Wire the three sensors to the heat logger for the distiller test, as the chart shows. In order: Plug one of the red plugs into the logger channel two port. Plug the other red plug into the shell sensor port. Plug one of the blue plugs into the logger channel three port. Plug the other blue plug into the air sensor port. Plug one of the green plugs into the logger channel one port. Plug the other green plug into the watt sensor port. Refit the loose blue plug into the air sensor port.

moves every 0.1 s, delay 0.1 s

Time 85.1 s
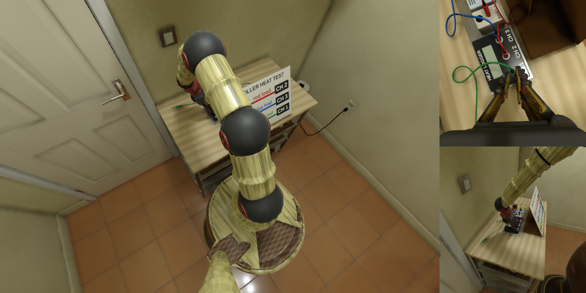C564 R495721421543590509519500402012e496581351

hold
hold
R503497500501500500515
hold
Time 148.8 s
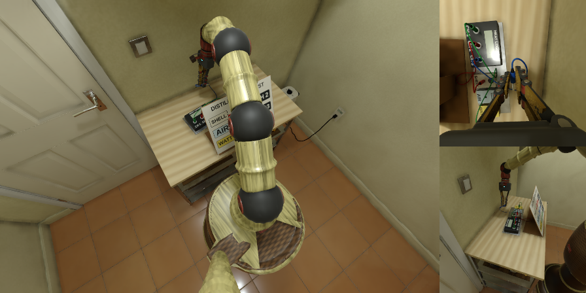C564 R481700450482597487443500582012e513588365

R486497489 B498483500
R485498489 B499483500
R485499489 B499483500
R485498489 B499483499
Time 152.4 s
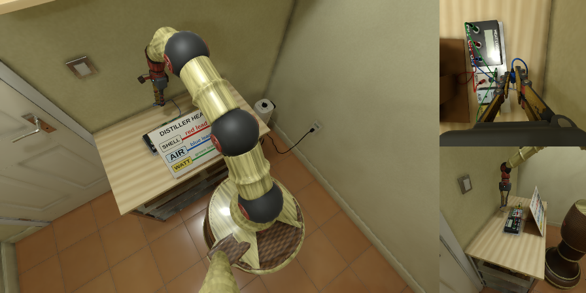C564 R424700415482597487443500582012e485579347

R486499490 B498482500
R487499491 B498482499
R486498490 B499483499
R486497491 B499483500
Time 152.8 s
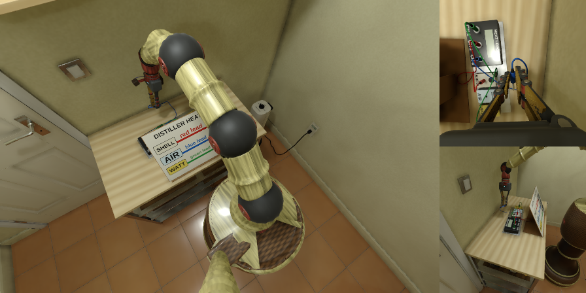C564 R418700412482597487443500582012e482579346

R487499491 B499483500
R487499491 B498483500
R488498491 B498484500
R489497491 B499484500
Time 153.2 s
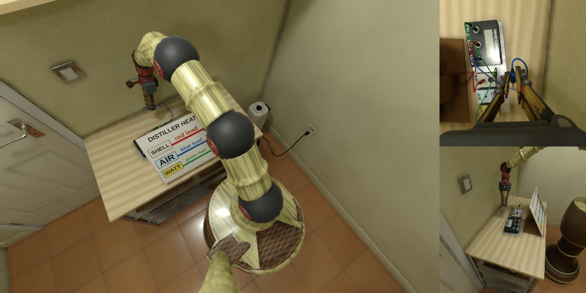C564 R412700408482597487443500582012e479580344

R489497491 B499484500
R488498492 B499484500
R488499491 B499485500
R489498492 B499485500
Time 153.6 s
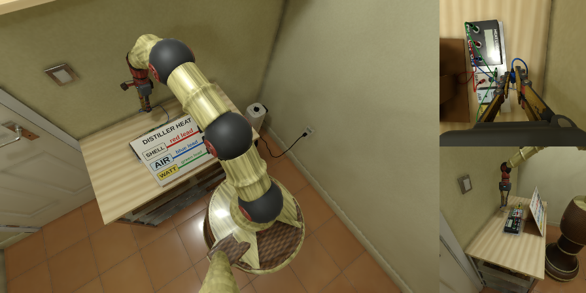C564 R407700405482597487443501582012e477580343

R489498492 B499485500
R490498492 B498486500
R490497493 B499486500
R490498492 B499487500
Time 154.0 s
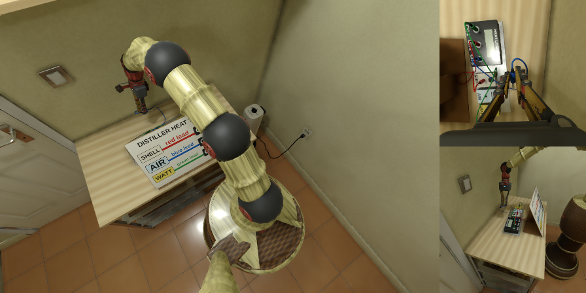C564 R402700402482597487443500582012e475581341

R490497493 B499487500
R491499493 B499487500
R491498493 B499487500
R492498493 B499488500
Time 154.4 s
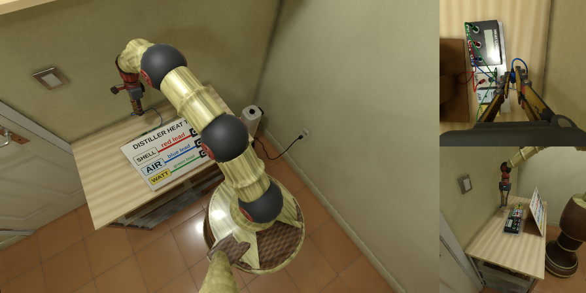C564 R397700400482597487443500582012e472581340

R492498494 B499489500
R492498494 B499489500
R492499494 B499489500
R493498494 B499489500
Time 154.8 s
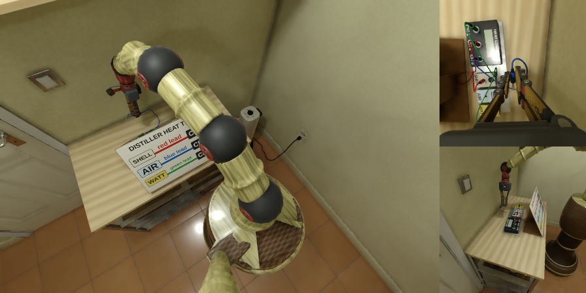C564 R393700397482597487443500582012e470582339

R494497494 B499490500
R494497495 B499490500
R494498495 B499491500
R494498495 B499491500
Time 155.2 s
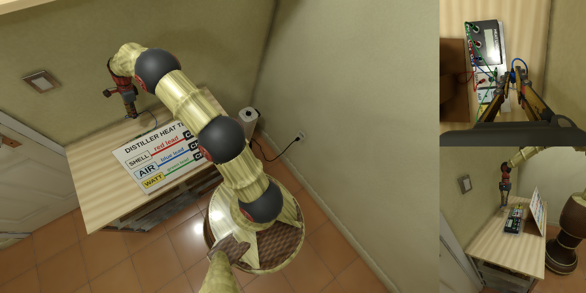C564 R390700395482597487443500582012e469583338

R494499495 B499492500
R495498495 B500492500
R496498496 B500493500
R496498496 B500493500
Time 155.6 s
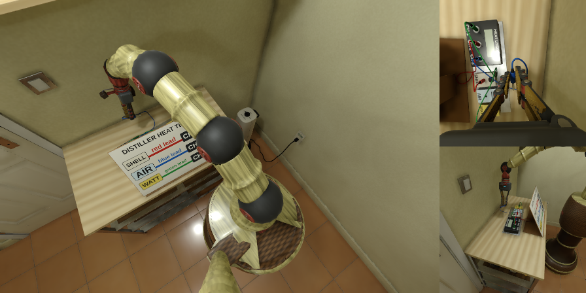C564 R388700394482597487443500582012e467583337

R496499496 B499494500
R497498496 B499494500
R497497497 B499495500
R497497497 B500495500
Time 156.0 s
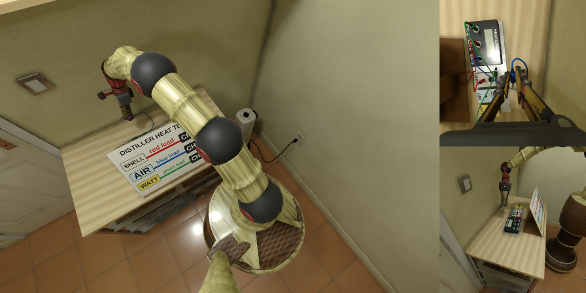C564 R386700392482597487443501582012e467584336

R498498498 B500496500
R498498498 B500496500
R499498498 B500497500
R499497497 B500497500
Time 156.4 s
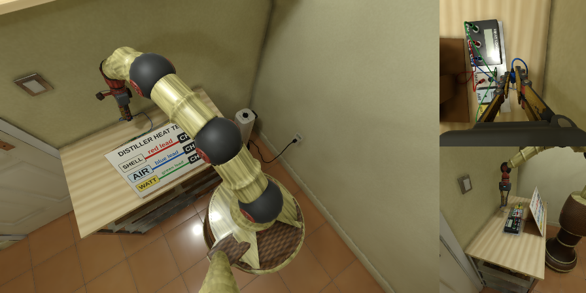C564 R384700392482597487443500582012e466584336

R500498498 B500497500
hold
R501498500
B499499500
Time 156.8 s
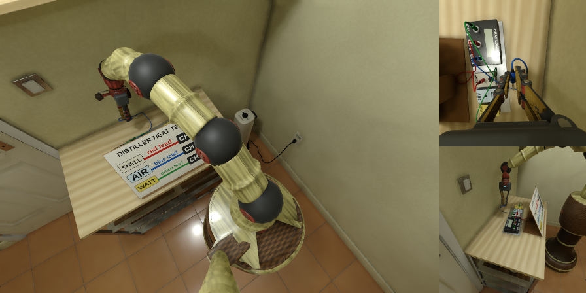C564 R383700391482597487443500582012e465584336

R500498499
hold
R502497499
hold
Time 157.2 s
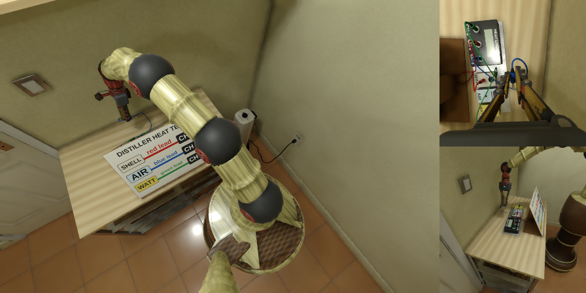C564 R383700391482597487443500582012e465585336

hold
R509495502496498502500
R517492504491496504500
R525491504486495507500
R528493501483494508500
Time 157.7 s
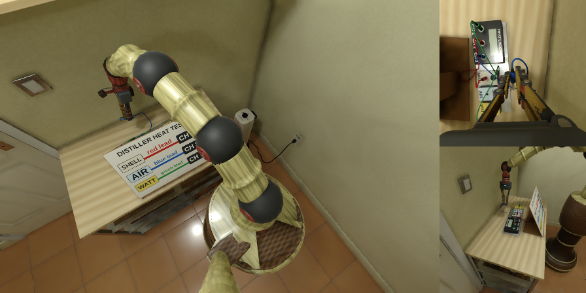C564 R387698392479596479440504580012e468584338

R530495499482493509500
R530497497482493510500
R531498496482494511500
R531499496482494512500
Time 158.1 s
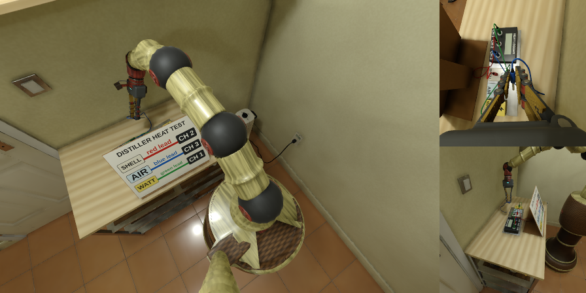C564 R398697391470585456432513572012e475588347

R530500498483494512500
R529502498483494513500
R526503499484494514500
R525504500485493514500
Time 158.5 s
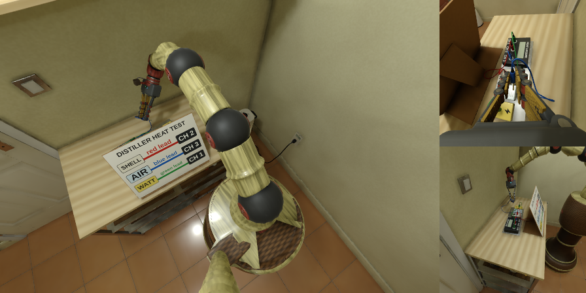C564 R407698390463569438425516564012e482595356

R523504500486493515500
R521505500486493516500
R518506498487494516500
R516507498488494516500
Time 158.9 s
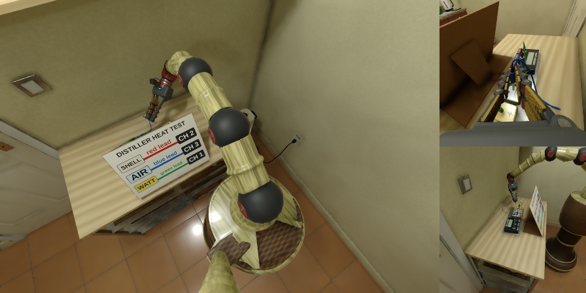C564 R417700391457545422416510553012e487609364

R513508495489495514500
R511510494491495511500
R506507494495497506500
hold
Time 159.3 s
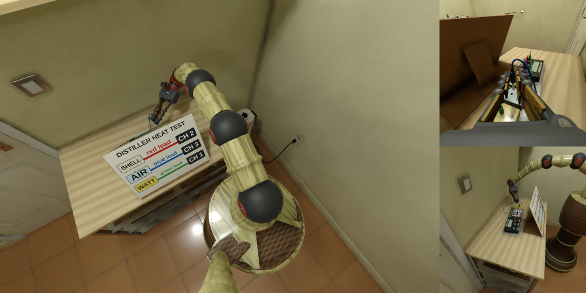C564 R422704389456527414411501546012e489625369

hold
hold
hold
hold
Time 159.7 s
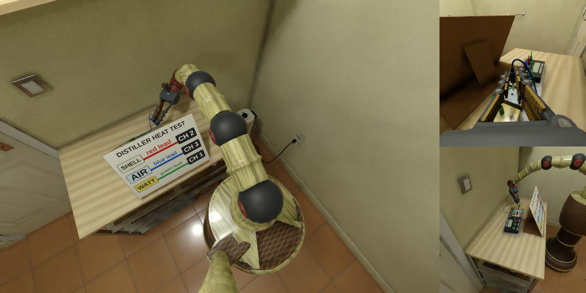C564 R422704389456526414411501545012e489627370

R501500499
hold
R501499499
hold
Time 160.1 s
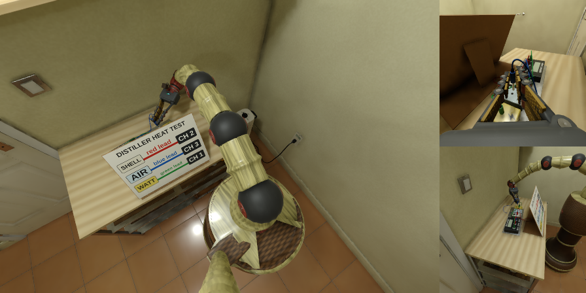C564 R422705389456526414411501545012e489627369

hold
R499506498506498498500
R498514497513496496500
R498517495517496494500
R499517494516498493500
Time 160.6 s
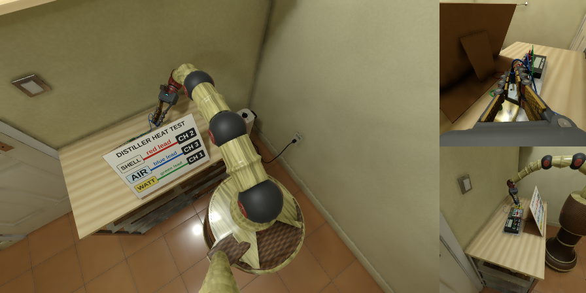C564 R421709389460536416409499543012e488626368

R500513495512500495500
R501510495507500497500
R501504496
R500501494
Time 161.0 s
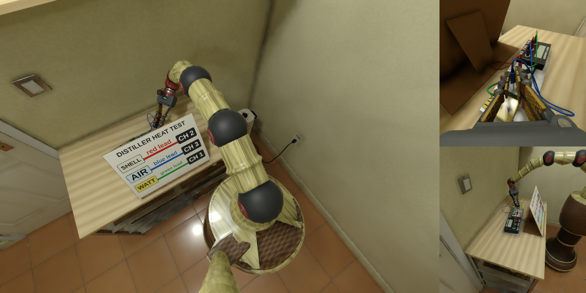C564 R421714388463549421409499542012e486618366

R500499493499500501500
R500498491498500501500
R500498491496500502500
R500498492494500503500
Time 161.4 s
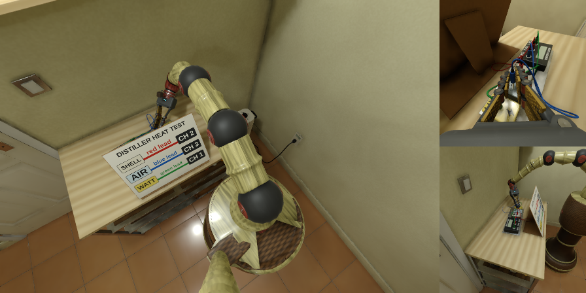C564 R420715385463548421409499542012e485617365

R501500494492500504500
R501499496491500504500
hold
hold
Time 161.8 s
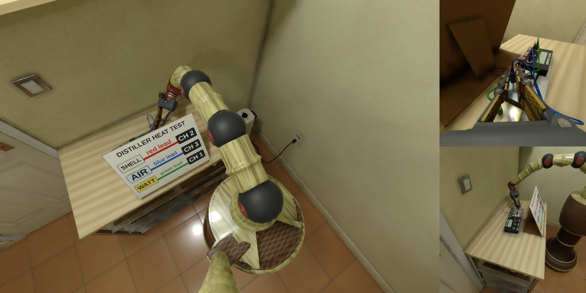C564 R420715383461538416409499542012e485623366

hold
hold
hold
R502500500499500501500
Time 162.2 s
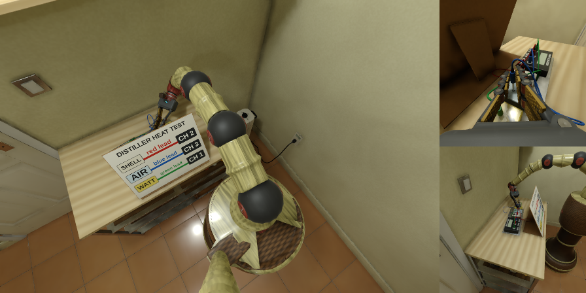C564 R420715383461537416409499542012e485624367

R502501500498500501500
R502502499496500502500
R501502499496500502500
R502502500495500502500
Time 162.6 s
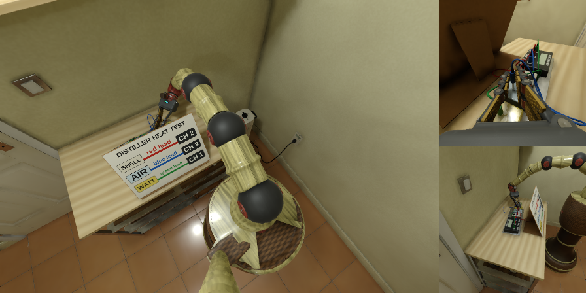C564 R420716383461534415409499542012e486627367

R502502502495500502500
R504502504498500501500
R504501505503500499500
R504498504510501495500
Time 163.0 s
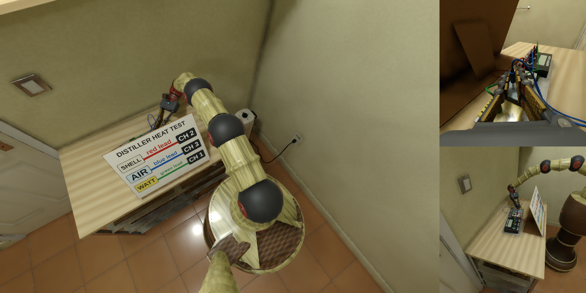C564 R421718384460528413409499542013e486634368

R503496502517500492500
R503495501520500491500
R502495500521499491500
R502495500520499491500
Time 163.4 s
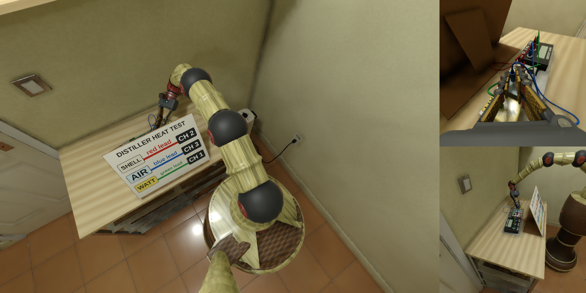C564 R421717385462549421410499543012e486620366

R501495500520499490500
R501495500520500490500
R501495499520500490500
R501495499520500491500
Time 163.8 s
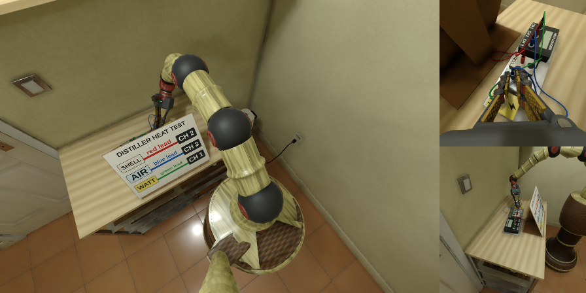C564 R421716385470572438409499542012e484602358

R501496499519499492500
R501502500513499494500
R502509501
R502514501
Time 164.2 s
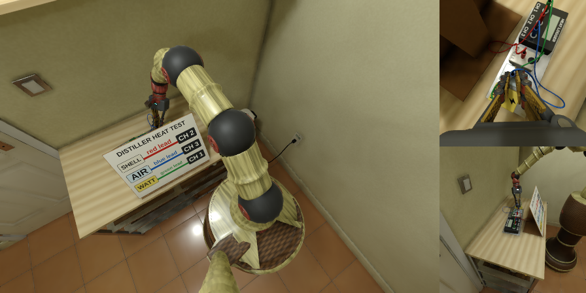C564 R421716385479586454409500542012e481589350

R502515501
R502516500
R502518500
R502522499
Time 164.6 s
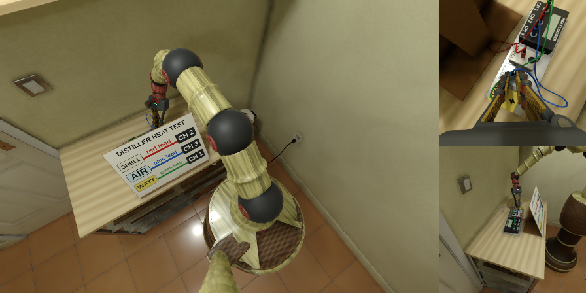C564 R419717386479586453409500541012e479592353

R502525499
R503522499
hold
hold
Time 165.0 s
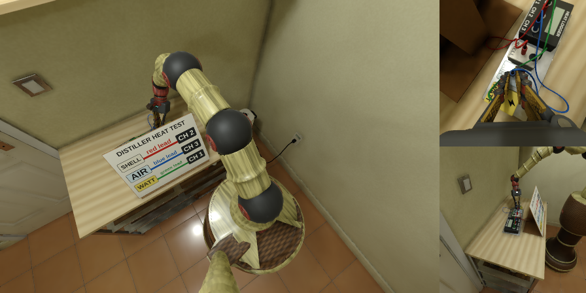C564 R420722385478586453409500542012e480595353

R503501499
R503499499501500500515
R503498499
hold
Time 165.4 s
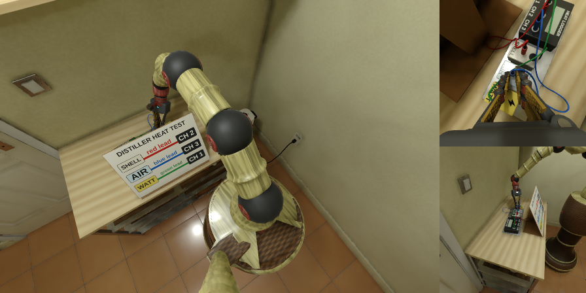C564 R421722385478586454409500542012e480594352

hold
hold
hold
hold
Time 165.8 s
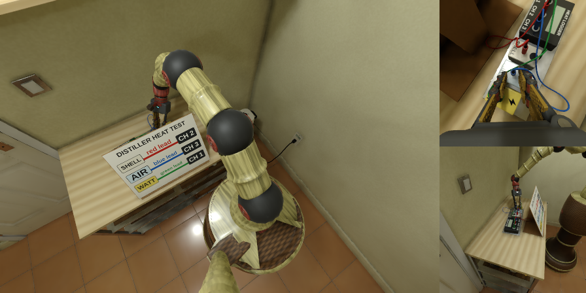C564 R421722384478586454409499542027e481593351

R501494499
R501490499500500500473
R501491500
hold
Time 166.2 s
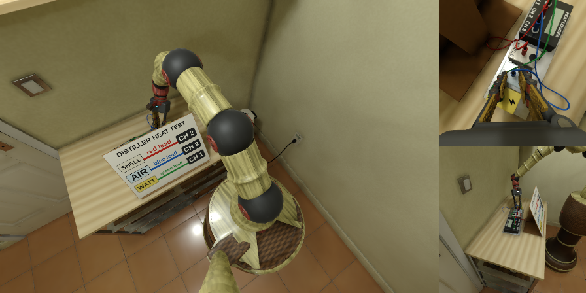C564 R421720384479586454409500542027e481592350

hold
hold
hold
hold
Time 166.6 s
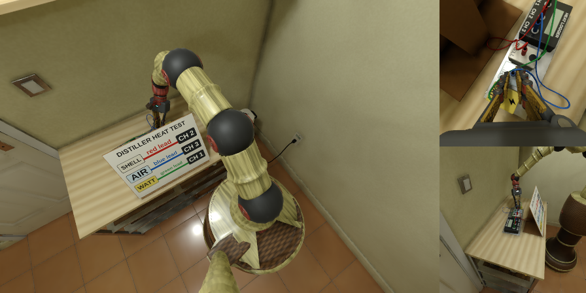C564 R421720384479586454409500542015e481591350

hold
hold
hold
hold
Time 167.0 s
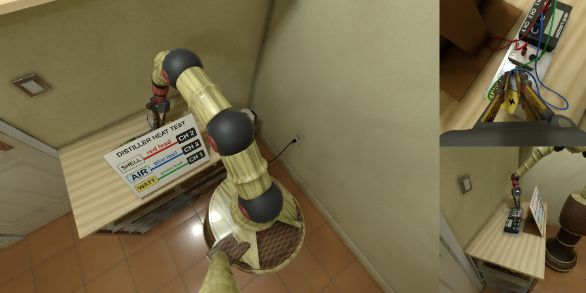C564 R421720384479586454409500542013e481591350

R502501499
R502504499
R502507499
R502509499
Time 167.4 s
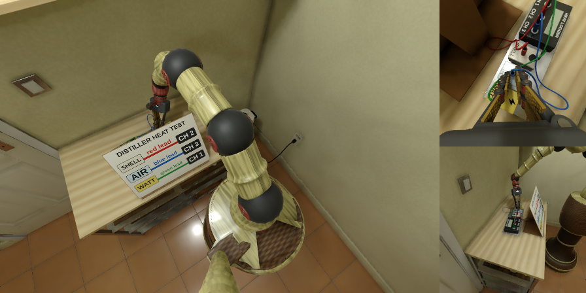C564 R421720385478586454409499542012e481592351

R502510499
hold
hold
R502503499
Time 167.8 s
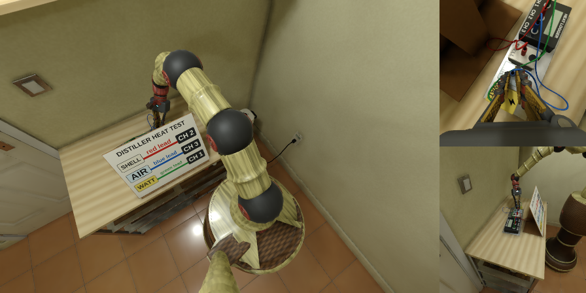C564 R420720386478585453409499542012e480593352

R502498499
R502496498
hold
R502496499
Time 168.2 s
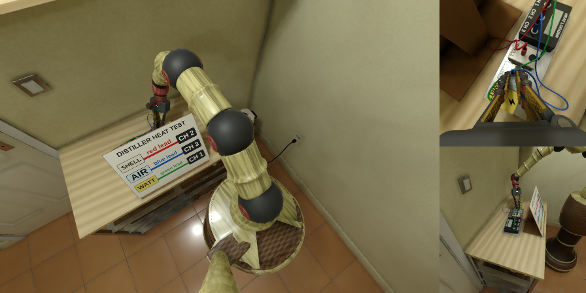C564 R421720384479586454409500542012e481592350

hold
hold
R502496500500500500515
hold
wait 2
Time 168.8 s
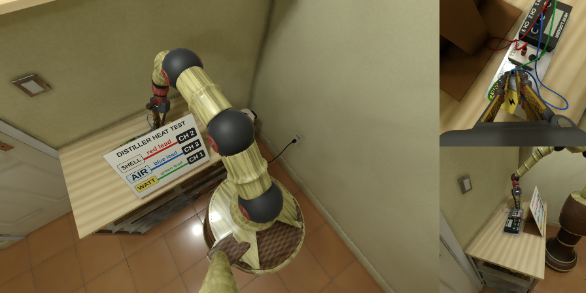C564 R421720384479586455409499542012e481591350

hold
hold
hold
hold
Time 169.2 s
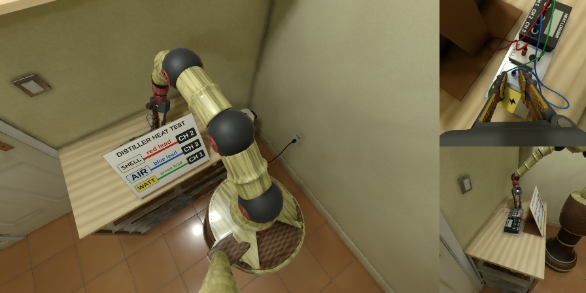C564 R421720384479586454409500542027e481591350

R502496501
R504492505
R506486509
R506482512
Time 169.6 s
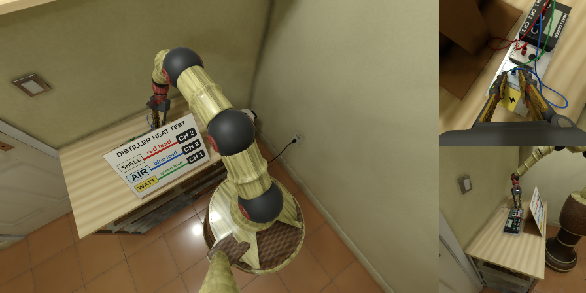C564 R422718386479586454409500542027e482591350

R505482511
R503486507
hold
hold
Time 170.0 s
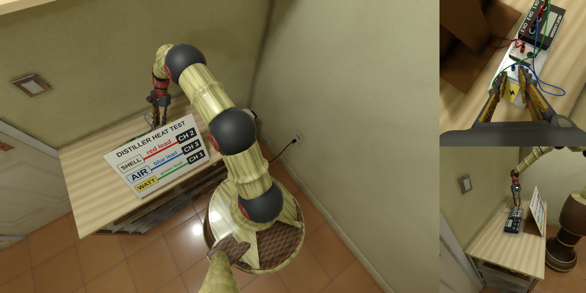C564 R423713389479586454409499542028e483588351

hold
hold
hold
R502498500
hold
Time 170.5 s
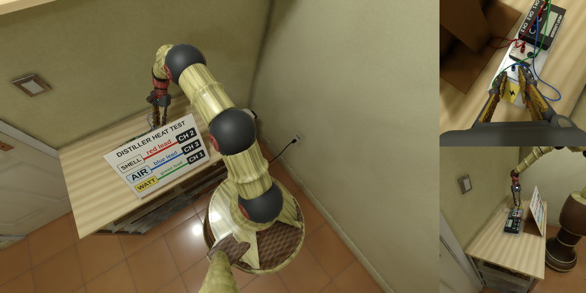C564 R423713389479586454409500542027e483588351

R502498500
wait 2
R503487504
R505475508
R506462512
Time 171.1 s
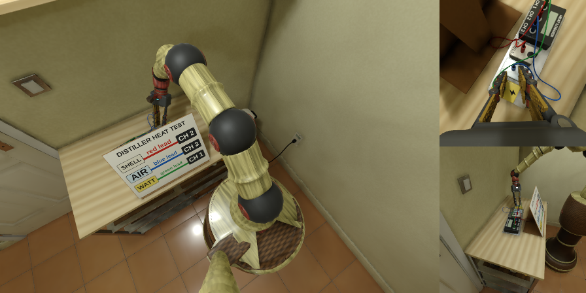C564 R423713389479586454409500542027e484588351

R507458511500500500538
R507453513
R508453514
R507456514
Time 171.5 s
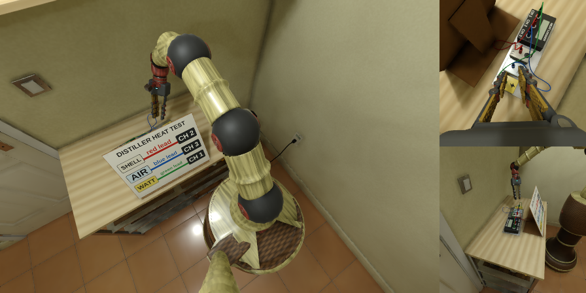C564 R426697394478586455409499542027e487581349

R506462511
R504473507
R503480505
R502489502
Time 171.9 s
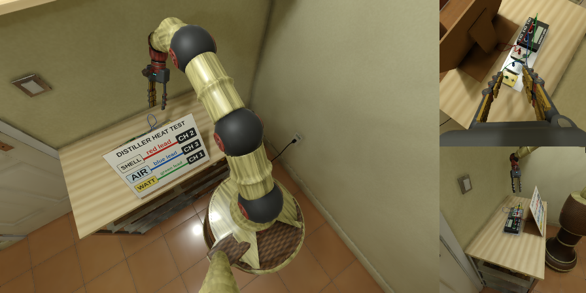C564 R428683398478587455409499542048e490575348

hold
hold
hold
hold
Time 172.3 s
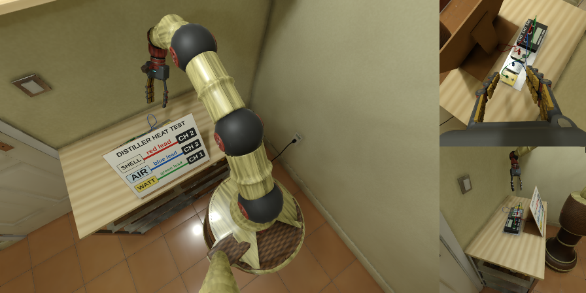C564 R428680400479586454409500542065e491575348

hold
hold
hold
hold
